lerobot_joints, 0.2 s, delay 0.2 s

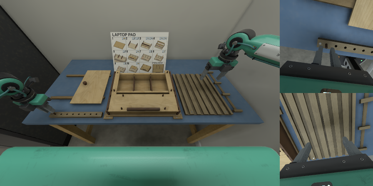R joints 116 68 -114 105 -81 88 36, 540 -417 129, 0 0 -100, -1 -100 0, 90. L joints 91 99 -94 127 -92 87 28, 367 490 49, 0 0 -100, 0 -100 0, 21. Torso joints 586. Base. Head 0 52. Camera 129 0 505, 62 0 -79, 0 -100 0
{"right_j1.pos": 116.3, "right_j2.pos": 67.9, "right_j3.pos": -114.1, "right_j4.pos": 105.2, "right_j5.pos": -80.7, "right_j6.pos": 88.0, "right_j7.pos": 35.6, "right_grip.pos": 82, "left_j1.pos": 90.5, "left_j2.pos": 98.7, "left_j3.pos": -94.3, "left_j4.pos": 127.0, "left_j5.pos": -92.3, "left_j6.pos": 86.7, "left_j7.pos": 28.4, "left_grip.pos": 19, "t1.pos": 585.7, "forward.pos": 0.0, "left.pos": 0.0, "turn_left.pos": 0.0, "pan.pos": -0.1, "tilt.pos": 51.6}

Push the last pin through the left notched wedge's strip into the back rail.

{"right_j1.pos": 116.3, "right_j2.pos": 67.9, "right_j3.pos": -114.1, "right_j4.pos": 105.2, "right_j5.pos": -80.7, "right_j6.pos": 88.0, "right_j7.pos": 35.6, "right_grip.pos": 82, "left_j1.pos": 88.6, "left_j2.pos": 98.4, "left_j3.pos": -95.9, "left_j4.pos": 126.8, "left_j5.pos": -94.2, "left_j6.pos": 83.8, "left_j7.pos": 28.7, "left_grip.pos": 19, "t1.pos": 585.7, "forward.pos": 0.0, "left.pos": -0.1, "turn_left.pos": 0.0, "pan.pos": -0.1, "tilt.pos": 51.6}
